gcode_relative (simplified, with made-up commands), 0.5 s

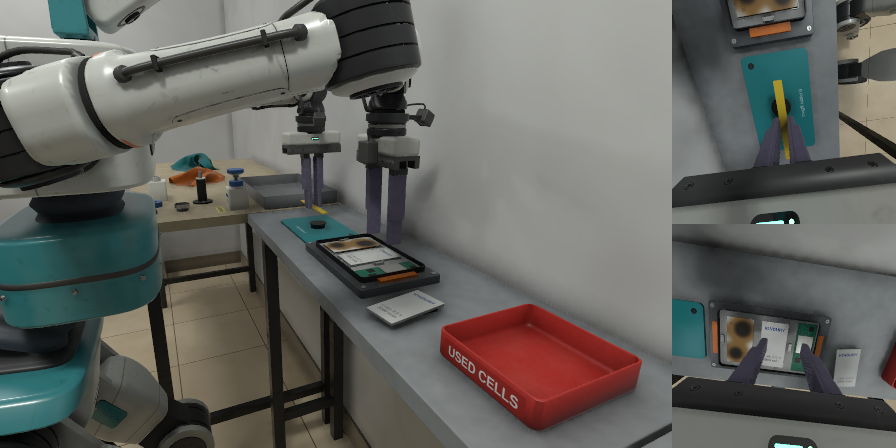R 501 -95 891, -1 0 -100, 1 -100 0, 59. L 478 205 883, 1 -1 -100, -100 -2 -1, 13. Base. Camera 160 -687 1100, 37 89 -28, 92 -39 0

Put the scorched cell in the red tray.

T1 G91 G1 X6.3 Y80.8 Z-13.3
T2 G91 G1 X0.3 Y7.5 Z-0.6 A0.0 B0.0 C0.0 S0.5
